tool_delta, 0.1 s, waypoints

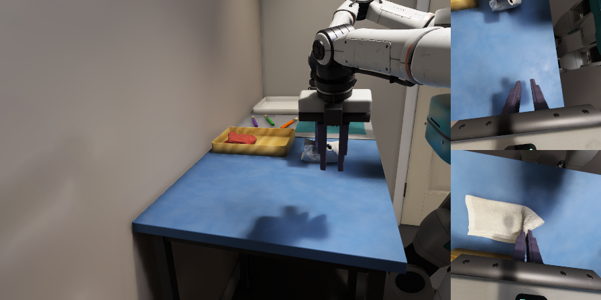R 271 349 956, 0 100 -1, -33 -1 -94, 5. L 212 283 645, 9 97 25, 94 -1 -33, 24. Base. Camera 416, -3 34 94, 100 7 0

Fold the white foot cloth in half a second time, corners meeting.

R502446470471501500496 L500500500499500500500 B500500500
